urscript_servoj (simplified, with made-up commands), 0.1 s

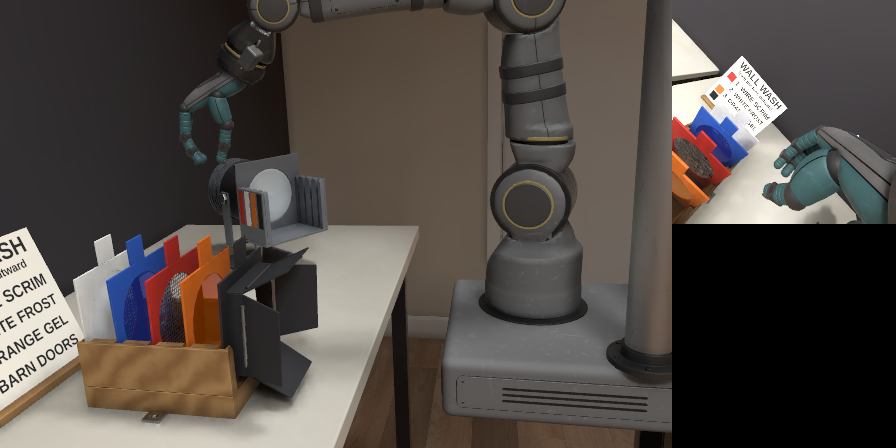R joints 13 -3 27 97 -10 50 18, 488 100 292, 0 -1 -100, 100 0 0, 19, tips 13 24 105, 18 55 105, 3 55 105. Torso joints 468. Base. Camera 117 882 413, 24 -94 -26, -97 -23 -6
servoj([0.2183, -0.0495, 0.4662, 1.6954, -0.1744, 0.8736, 0.3222])
rq_move(196)
set_thumb([0.013, 0.024, 0.105])
set_index([0.018, 0.055, 0.105])
set_middle([0.003, 0.055, 0.105])
set_torso([0.468])
set_base([0.000, 0.000, 0.0000])

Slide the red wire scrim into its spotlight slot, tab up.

servoj([0.1042, 0.1121, 0.5640, 1.5719, -0.4074, 0.9112, 0.5971])
rq_move(194)
set_thumb([0.013, 0.023, 0.105])
set_middle([0.004, 0.055, 0.105])
set_base([0.000, 0.000, 0.0003])
